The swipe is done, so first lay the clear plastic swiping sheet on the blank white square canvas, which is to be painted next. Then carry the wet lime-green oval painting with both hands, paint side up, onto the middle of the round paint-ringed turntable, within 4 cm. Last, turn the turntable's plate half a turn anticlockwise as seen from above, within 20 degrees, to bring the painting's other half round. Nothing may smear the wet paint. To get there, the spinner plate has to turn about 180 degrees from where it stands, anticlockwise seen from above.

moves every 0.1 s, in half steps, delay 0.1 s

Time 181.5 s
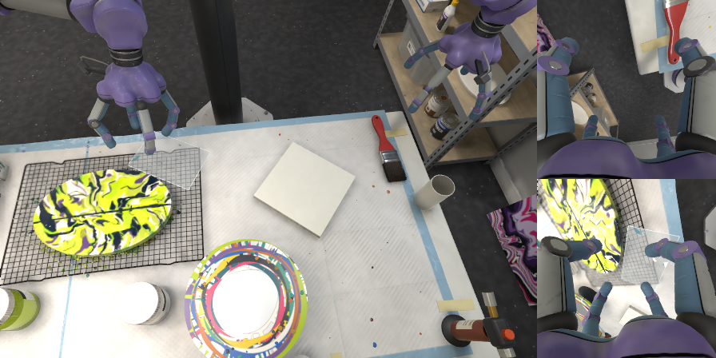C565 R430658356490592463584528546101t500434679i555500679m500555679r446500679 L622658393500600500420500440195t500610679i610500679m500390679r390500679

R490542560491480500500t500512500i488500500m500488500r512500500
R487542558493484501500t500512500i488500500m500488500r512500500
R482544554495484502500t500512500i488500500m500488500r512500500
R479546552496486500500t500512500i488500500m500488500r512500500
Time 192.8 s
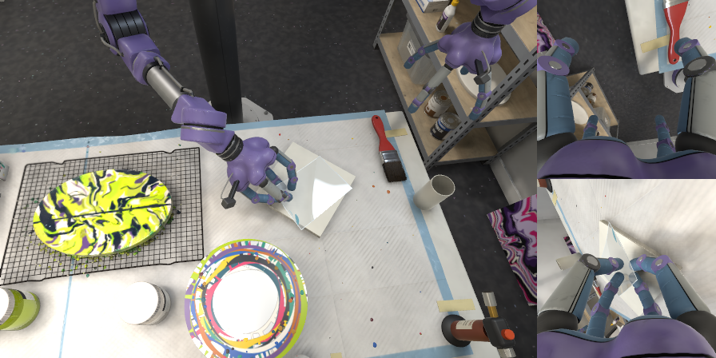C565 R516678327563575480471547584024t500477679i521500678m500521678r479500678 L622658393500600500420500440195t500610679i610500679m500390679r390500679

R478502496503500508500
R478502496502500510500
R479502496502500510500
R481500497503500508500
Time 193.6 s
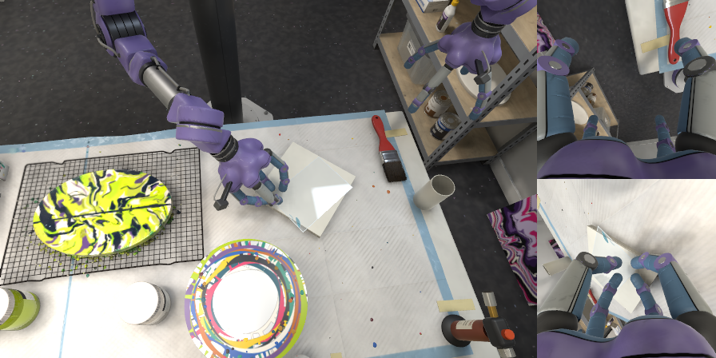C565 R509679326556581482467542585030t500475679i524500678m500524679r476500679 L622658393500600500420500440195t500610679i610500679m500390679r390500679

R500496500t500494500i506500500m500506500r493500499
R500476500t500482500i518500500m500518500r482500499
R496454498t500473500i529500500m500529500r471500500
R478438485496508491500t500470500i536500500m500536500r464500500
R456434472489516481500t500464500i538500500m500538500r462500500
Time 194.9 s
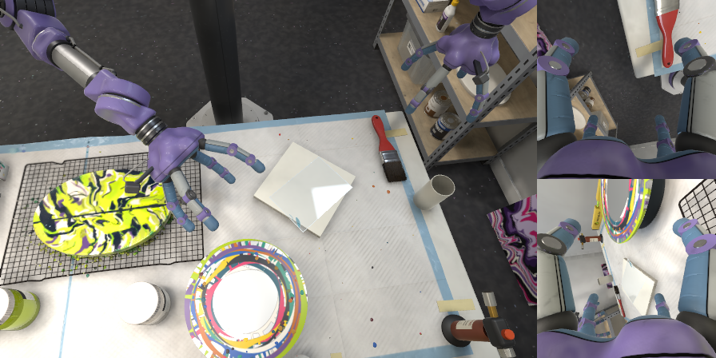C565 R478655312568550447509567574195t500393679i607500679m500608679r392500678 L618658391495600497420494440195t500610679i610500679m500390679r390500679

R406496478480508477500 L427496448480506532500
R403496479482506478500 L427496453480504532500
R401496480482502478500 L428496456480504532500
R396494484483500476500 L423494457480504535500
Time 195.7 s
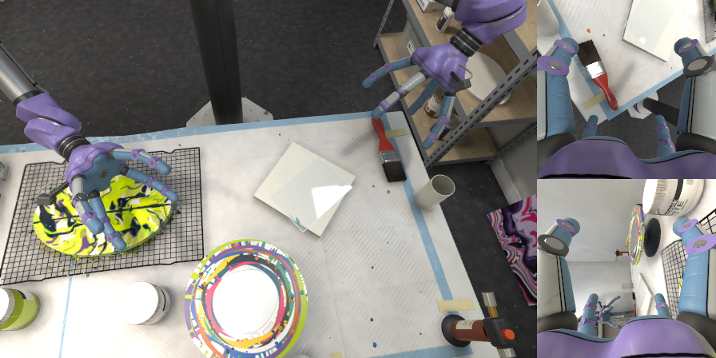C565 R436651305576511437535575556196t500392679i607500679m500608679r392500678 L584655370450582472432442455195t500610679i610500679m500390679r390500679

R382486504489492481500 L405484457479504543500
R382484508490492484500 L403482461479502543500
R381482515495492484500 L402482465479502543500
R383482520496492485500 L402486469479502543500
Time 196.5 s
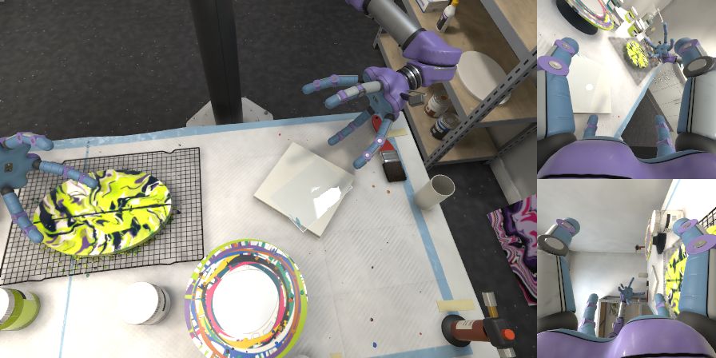C565 R389646312583492445543570557196t500392679i607500679m500608679r392500678 L540646355413526457481404481195t500610679i610500679m500390679r390500679

R422564553512494521500 L401534493488494537500
R439560546512496521500 L422544499493494528500
R453548537508498520500 L450542502496496518500
R474528521505498513500 L478528500
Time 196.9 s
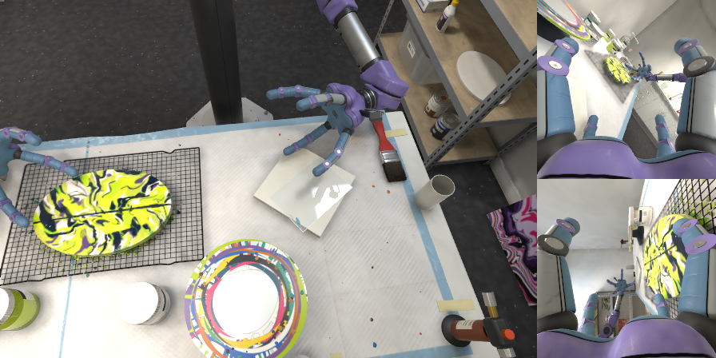C565 R372658323585508448532570564196t500392679i607500679m500608679r392500678 L519651353411499454507401489195t500610679i610500679m500390679r390500679

R491510509 L493512501499498502500
R499502502
hold
hold
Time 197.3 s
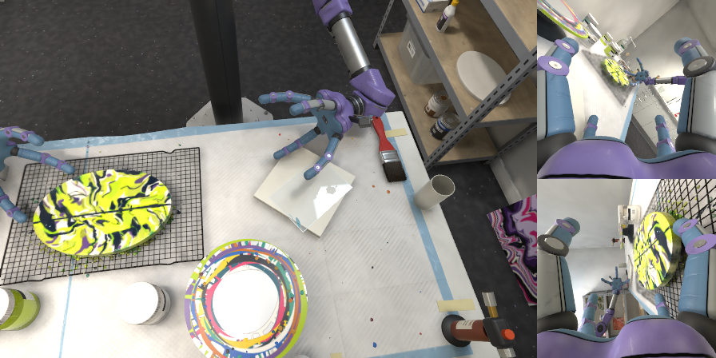C565 R369662326585514449528570565196t500392679i607500679m500608679r392500678 L516655353412495452511401491195t500610679i610500679m500390679r390500679

hold
R511502496501504498500
R523506494499506497500
R538506487499500497500
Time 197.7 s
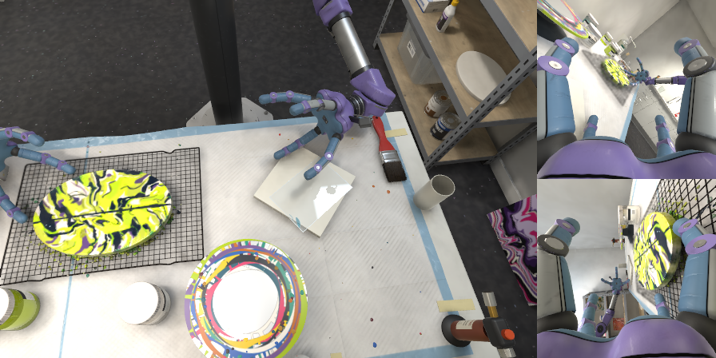C565 R370662326585513449529570565196t500392679i607500679m500608679r392500678 L516655353412495452511401491195t500610679i610500679m500390679r390500679

R547502481498494499500
R560500478500490500500
R571500479500486500500
R571500482501484498500
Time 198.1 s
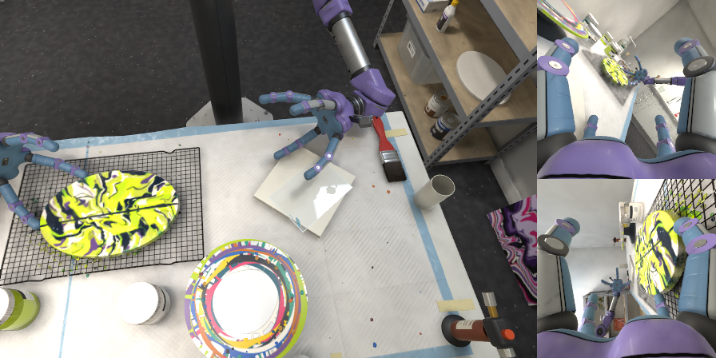C565 R379663322586512451527570566196t500392679i609500678m500608679r392500678 L517655353412495452511401491195t500610679i610500679m500390679r390500679

R571500484501484498500
R573500487500484500500i498501501
R575502488500484500500
R574500490501484498500
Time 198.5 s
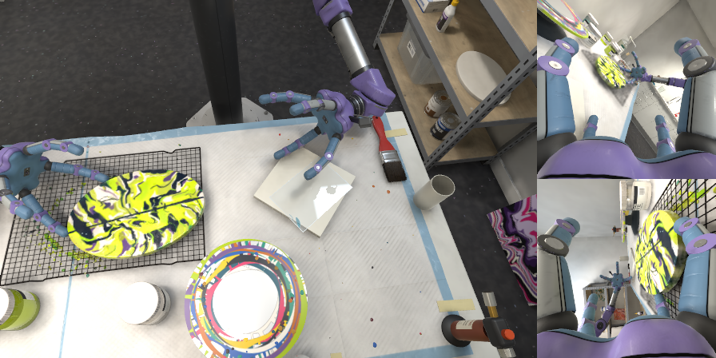C565 R395663319592512461520570568196t500392679i609500678m500608679r392500678 L517655353412495452511401491195t500610679i610500679m500390679r390500679

R571500493499484497500
R561500494498486499500i497501501
R544500497500490500500i497501502
R523500498
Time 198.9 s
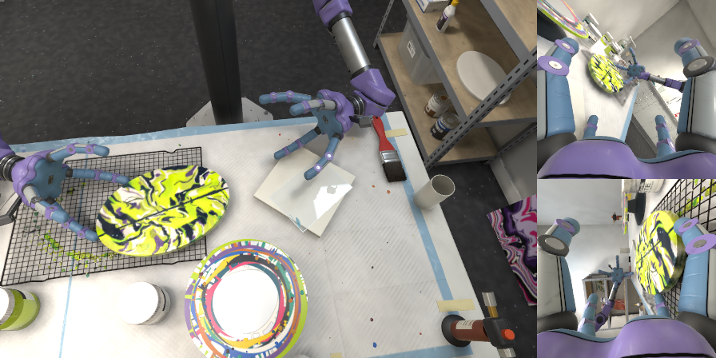C565 R410663317595511472513571570196t500392679i609500678m500608679r392500678 L517655353412495452511401491195t500610679i610500679m500390679r390500679

R509500500
Ri498500501
Ri498500500
R502500501
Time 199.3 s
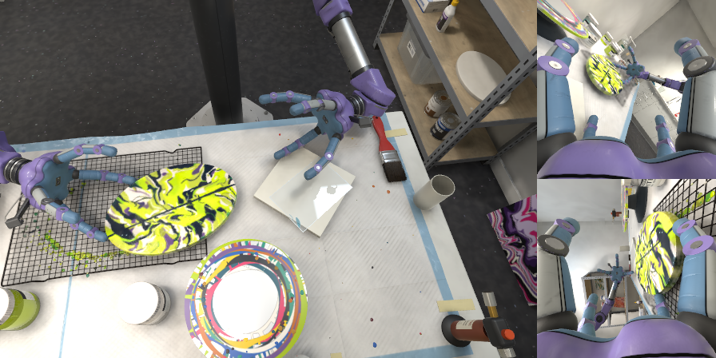C565 R413663317596511474511570570196t500392679i607500680m500608679r392500678 L517655353412495452511401491195t500610679i610500679m500390679r390500679

R513500500500496500500
R531498500501494503500i499500500
R549498500501492503500i499500500
R561498503501490503500
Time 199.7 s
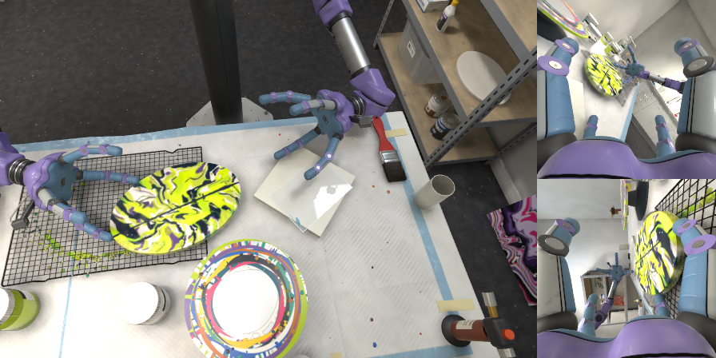C565 R419663317597512477508570571196t500392679i607500679m500608679r392500678 L517655353412495452511401491195t500610679i610500679m500390679r390500679

R566498506501488503500i499500500
R566498506502488505500
R566500506502488505500
R563500509500488504500
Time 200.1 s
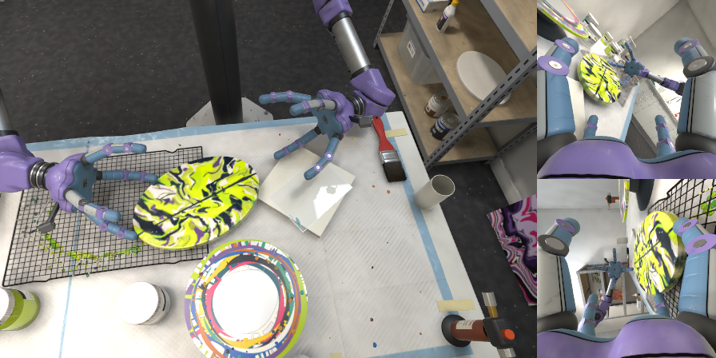C565 R432663318598515485500570572196t500392679i608500679m500608679r392500678 L516655353412495452511401491195t500610679i610500679m500390679r390500679

R552500508500490504500
R538500508501494503500i499501501
R522498504
R508500502500498500500
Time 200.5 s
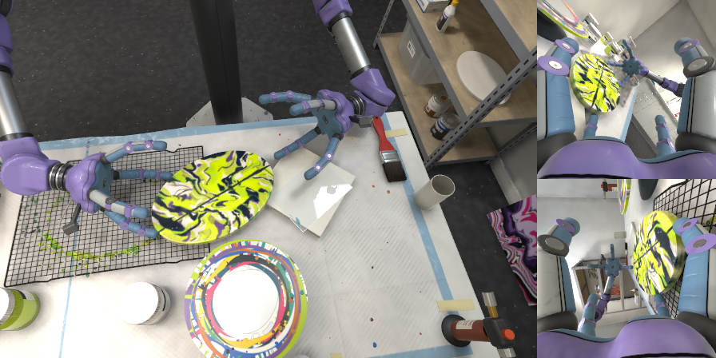C565 R442663320598518491494570572196t500392679i608499679m500608679r392500678 L517655353412495452511401491195t500610679i610500679m500390679r390500679

Ri498502501m500499501
hold
Rm500499500
hold
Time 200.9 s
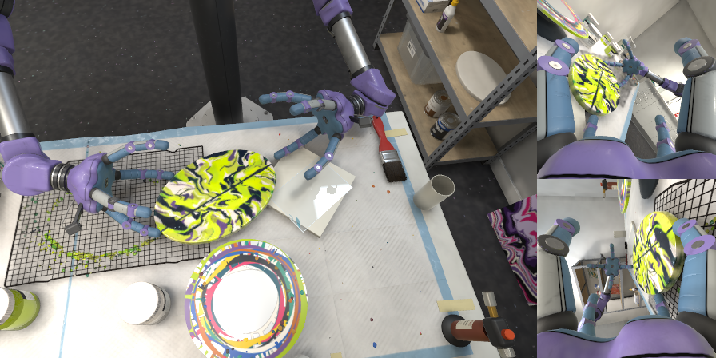C565 R442663320598518491494570571196t500392679i607501679m500608679r392500678 L517655353412495452511401491195t500610679i610500679m500390679r390500679

Rt500501500i499500500r502500501 L499502497499500497500
R502500501t500506502i492499502m500492503r510500503 L490506488494500490500
R504500500t500507502i491499503m500491503r511500503 L483510480487500485500
Rt500505501i493500502 L480506481490500488500
R504500500500498500500i495500501 L484504488
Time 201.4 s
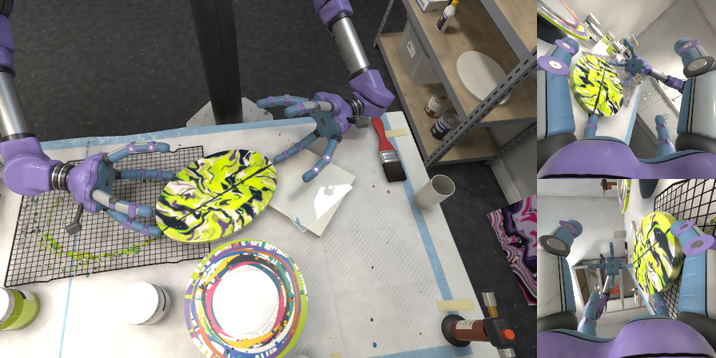C565 R442663320598518491494570571187t500397681i603500681m500603680r400500681 L515656351412498453505400496195t500610679i610500679m500390679r390500679

R505500503t500501500m500496501r502500500 L484500492
R509502504t500495498i504501498m500505498r492500498 L482500491
R510502507t500495498m500507497 L481500493
R512502508i501504499m500507497 L483500494
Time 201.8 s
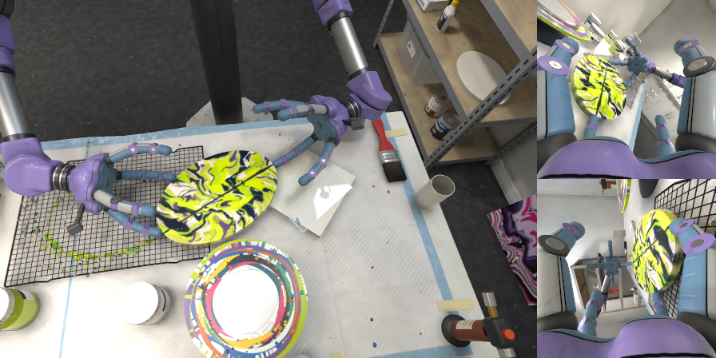C565 R443663320598519492493570571184t500398680i606496679m500601681r402500681 L512656348412501453501400496195t500610679i610500679m499390678r390500679

Ri497506501m500502499
Ri494506502 Lm502501501
Ri491507503m500499500
Ri490508503
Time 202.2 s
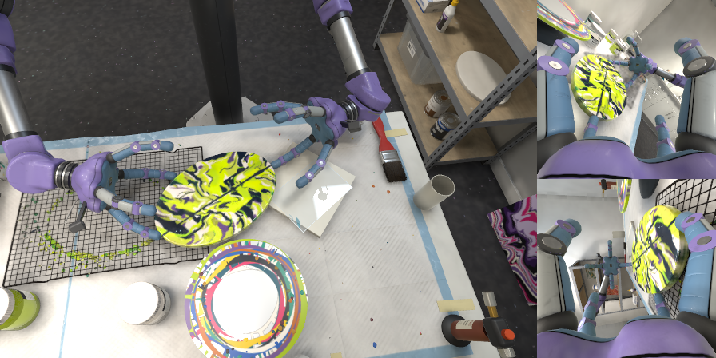C565 R444663320598519491493571570193t500394679i612495676m500606678r395500680 L511657347412502453500400496195t500610679i610500679m499390679r390500679

Ri489509504m500499500 Lm503502501
R504496504i488510504 L492492503
R504492504i487511504 L492486503
R504488504i486510505 L490480502m503503501
R506486505i485508505 L491478500
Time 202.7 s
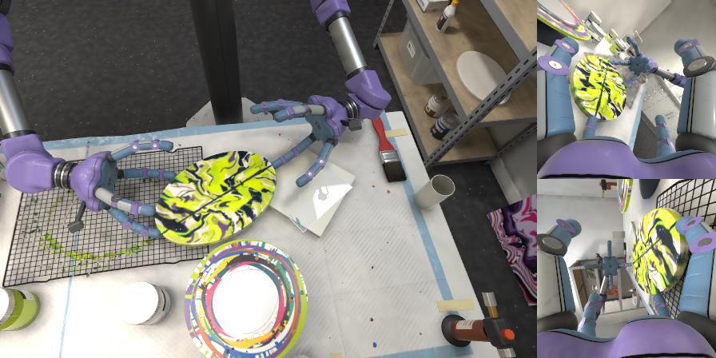C565 R444662320598519491493571570193t500394679i611501676m500606678r395500680 L511655348412502453500400495195t500610679i610500679m501386677r390500679

R506484505i484505505m500499501 L491480500m501508503
R506486505i483503506 L492482498m500511504
Ri482502506m500498501 L492488498m500513505
Ri481501506 L491492500m500514505
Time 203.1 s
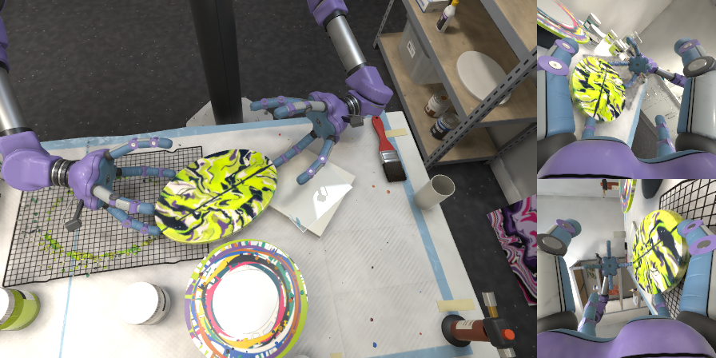C565 R444660320598520491493570571193t500394679i611505677m500606679r395500680 L511652348412502452500400495195t500610679i610500679m501383676r390500679

R506496505i480500506 Lm499515505
Ri480499505 Lm499516506
R506496505i480499505 Lm500516506
Ri480500505 Lm500516506
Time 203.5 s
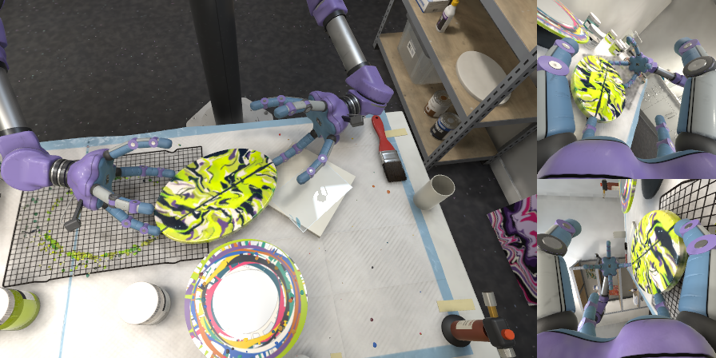C565 R444660320598520491493570571192t500394679i607501678m500606679r395500680 L511652348412503453499400495195t500610679i610500679m500386677r390500679

Ri481501505 Lm501516506
Ri481502505 Lm501516506
Lm501516506
Ri481503505
R504490506503498495500m500498500 L488486492m502516505
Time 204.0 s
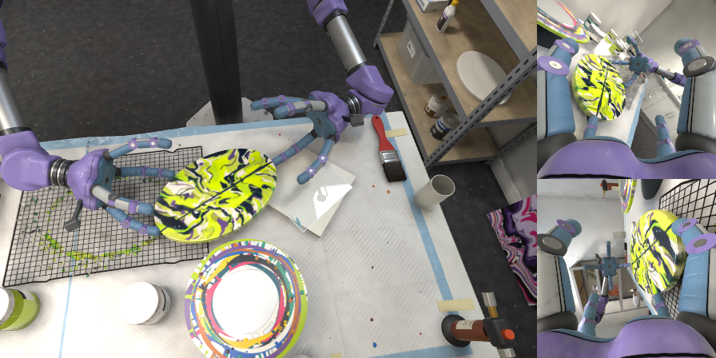C565 R444660320598520490493570571192t500394679i606499679m500606679r395500680 L512652348412503453499400495195t500610679i610500679m499389678r390500679

R502480505503500495500i481504505 L487478487496502509500
R507464508503502495500i481504505 L493462488496504509500
R518450513504502493500 L504448491
R532440516502502492500i480505505m501499501 L518436495496498507500
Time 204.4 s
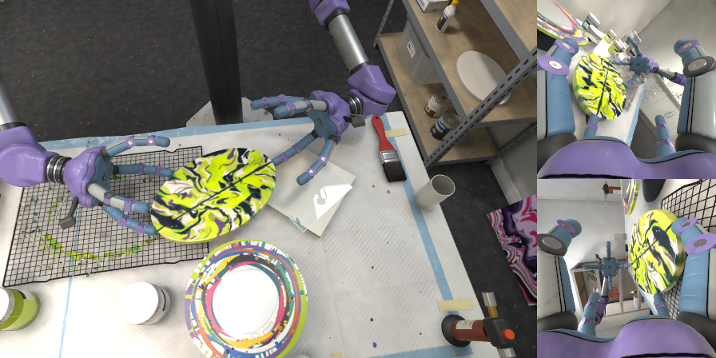C565 R443657320597520488494570571191t500394679i606499679m500605679r395500680 L512649346411503454499400495195t500610679i610500679m500390679r390500679

R542438514 L526434497496494507500
R547442503503498495500i481506505m501499501 L529440490494488508500
R547450490504498493500 L529452478494484508500
R547466472502496492500 L528468467496480509500
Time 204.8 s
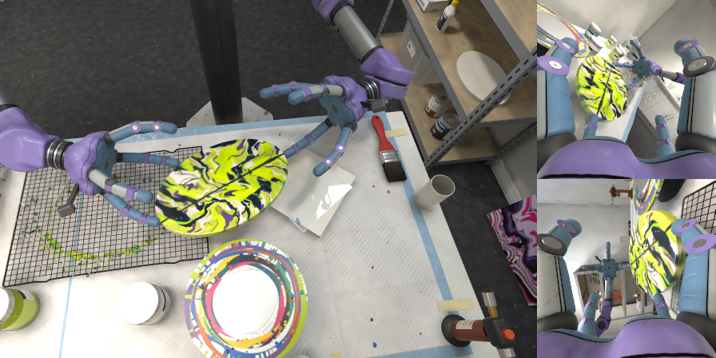C565 R450646321597520485497570571192t500394679i606499679m500606679r395500680 L519637345413505450498400494195t500610679i610500679m501391679r390500679

R546484461502494492500 L526484457496478509500m500514504
R545494449502494492500i480505504 L523494449496476509500m499514504
R545498442502494492500 L521496444495474506500
R545500437504494493500 L519498440495474506500m498514504
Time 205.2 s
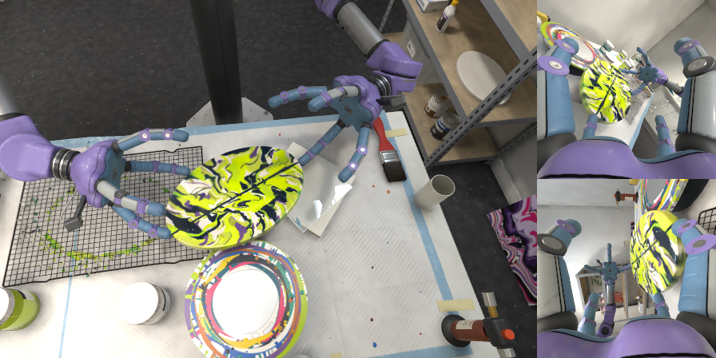C565 R457642311597518485497571570192t500394679i606500679m500605679r395500679 L527634337422505438498400494195t500610679i610500679m502391679r390500679

R545504435504492493500 L518500437496472507500m497514504
R545504433504492493500m500500499 L517502435496472509500m496514504
R542504434504492493500i483504504 L513500437496474509500
R539504439504492493500 L510500440496476507500m495514504
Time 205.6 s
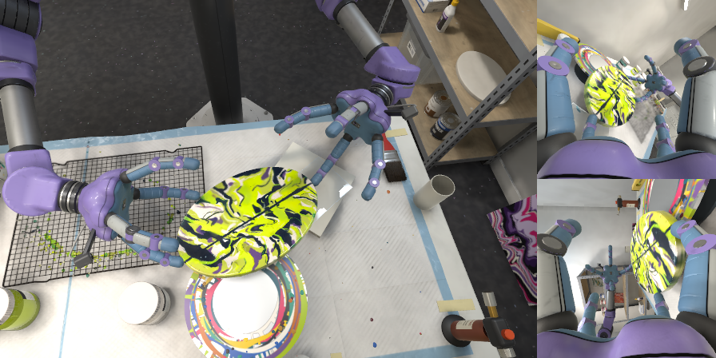C565 R464643296598517488497571570191t500394679i604500679m501604679r395500679 L533635324435506424498400494195t500610679i610500679m503390679r390500679

R537504443 L506498443496476507500m494514504
R532502449503494495500i484504504 L501498449496480509500
R528502458503492495500 L497498456496484509500m493514505
R523502471 L496498467496486507500m492514505
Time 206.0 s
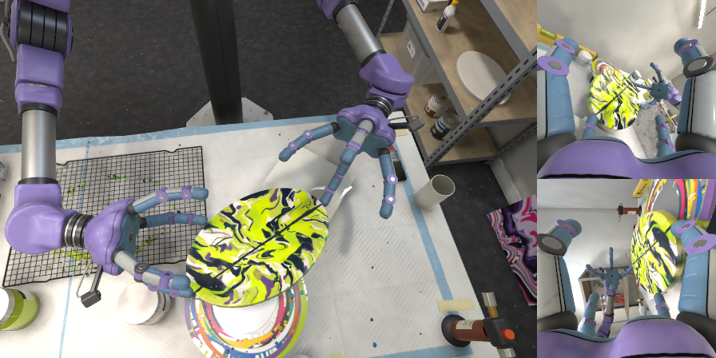C565 R469644282598516490496571570191t500394679i604500679m500605678r395500679 L537636312447506415499400493195t500610679i610500679m503390678r390500679

R519498489i484504504 L492496480
L487494494m492515505
Lm491515505
hold
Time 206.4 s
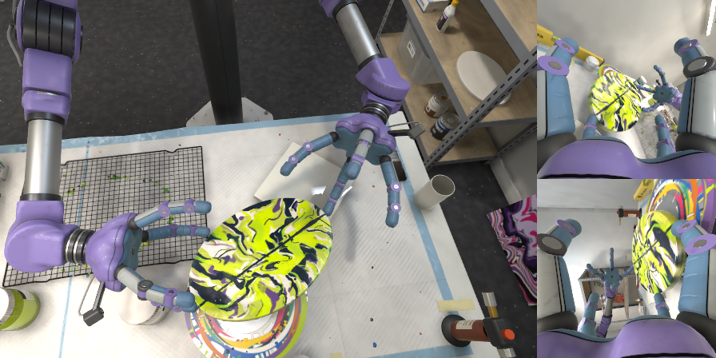C565 R471644278598516491495571570191t500394679i605500679m501605678r395500679 L538637308453507412498400493195t500610679i610500679m502389679r390500679

R509498509 L487492500
R511500510i484504504 L487496500m492516504
R512502508i485504504 L487498500
R510504507 L488500501
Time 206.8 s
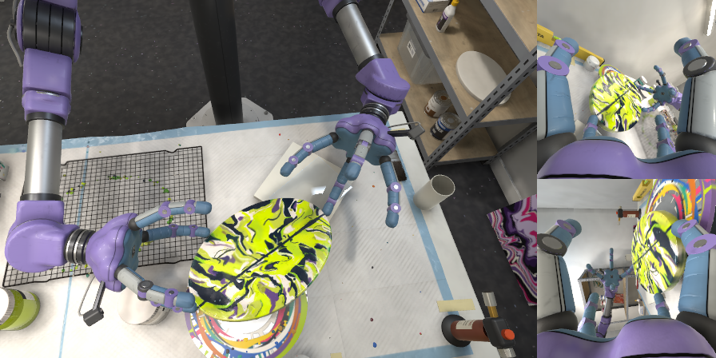C565 R471645277598516491495571570191t500394679i605500679m500605678r395500679 L538638307453508412498400492195t500610679i610500679m500391679r390500679

R507504508m500501500 L490500502
R502506505 L496504504m493513504
R496504503 L499502506m493512504
R496498500m500500501 L503498508494500508500
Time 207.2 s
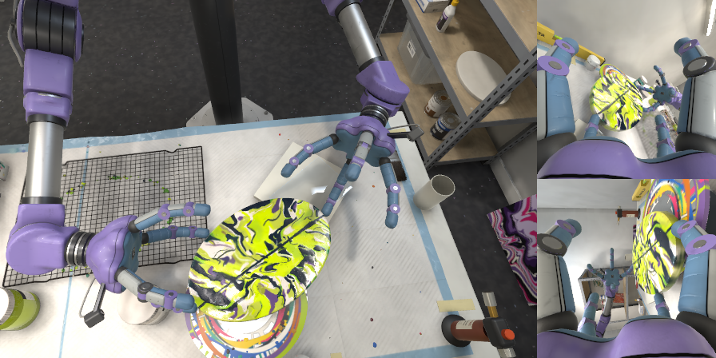C565 R470647277598515491495571570192t500394679i604501679m500606678r395500679 L539639308453507412499400493195t500610679i610500679m497394680r390500679

R492494503503496495500 L505494512m496508502
R487492505i490501503 L513490513m498506502
R479490507i493499502m500499500 L521486517m499503501
R468490506i499498500 L531480522m503496499
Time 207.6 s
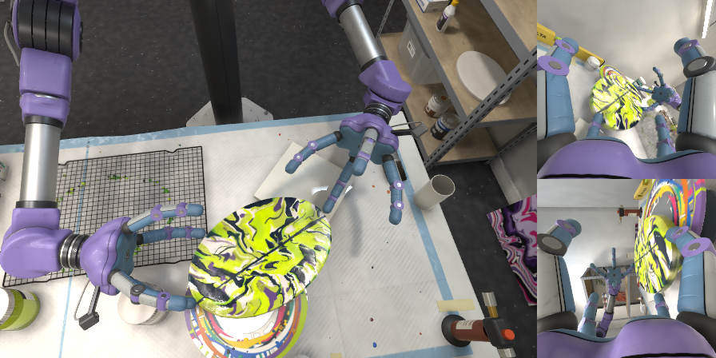C565 R467646277599513493496570571192t500394679i593503682m500606679r395500679 L541638310453504412501400495189t500610679i610500679m494401682r390500679

R469492505i510497497 L531482522m505491497
R483494503i512498496 L519488512m505491497
R495498502i510499497 Lm503493498
L500500500
